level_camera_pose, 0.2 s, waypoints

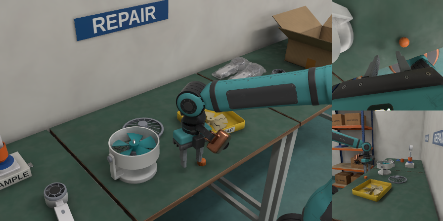R 78 709 858, 0 100 0, 88 0 48, 46. Camera 1559, 0 52 85, 100 0 0
R520677464500600500588500548046

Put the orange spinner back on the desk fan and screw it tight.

R525677469500600500591500541046
